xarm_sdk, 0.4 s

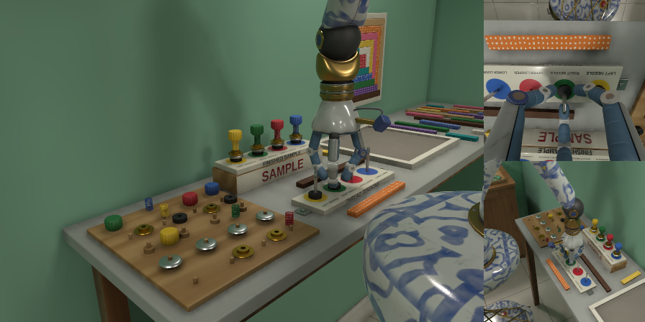R 433 -62 36, 0 -1 -100, 32 95 -1, 30, tips 0 -22 146, 21 13 146, -20 11 146. Base. Camera -80 468 314, 80 -51 -32, -54 -84 -4
arm.set_servo_cartesian([433.3, -62.4, 36.0, -179.6, -0.1, 161.0])
arm.set_gripper_position(182)
arm.move_thumb(0.0, -22.0, 146.2)
arm.move_index(20.7, 12.9, 146.0)
arm.move_middle(-20.2, 11.3, 146.0)
base.move(0.0, 0.0, 0.0)

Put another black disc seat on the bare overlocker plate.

arm.set_servo_cartesian([442.6, -37.0, 96.6, -179.5, -0.4, 157.8])
arm.set_gripper_position(176)
arm.move_thumb(0.0, -23.0, 146.1)
arm.move_index(19.5, 11.1, 147.0)
arm.move_middle(-20.4, 12.1, 146.2)
base.move(-0.1, -0.1, 0.0)
